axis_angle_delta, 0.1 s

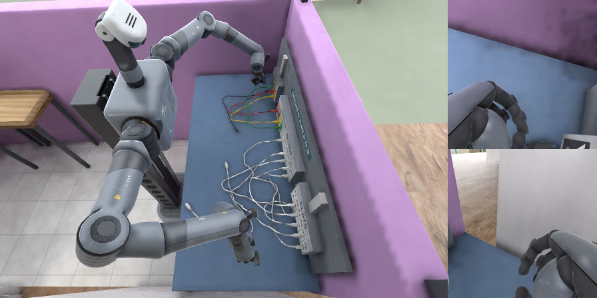R 444 -482 142, 40 11 -91, 9 -99 -8, 6, tips 17 31 108, 25 62 109, 6 44 75, -13 40 66. L 595 506 71, 60 -9 -80, 58 -63 51, 0, tips 16 -40 107, 24 -50 108, 6 -44 66, -13 -42 59. Base. Camera 364 -569 984, -3 53 -85, 100 -1 -4

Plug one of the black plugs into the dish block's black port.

right position: 0.0 0.0 0.0; gripper: 0.6; thumb: 0.0 0.0 0.0; index: 0.0 0.0 0.0; middle: 0.0 -0.1 -0.1; ring: 0.0 0.0 0.0
left position: -1.8 -0.2 0.5; rotation: 0.51 0.33 -0.79 3.1; gripper: 0.0; thumb: 0.1 0.5 0.1; index: 0.0 -0.8 0.1; middle: 0.0 0.0 0.5; ring: 0.0 0.1 0.4
base: 0.0 0.0 0.0
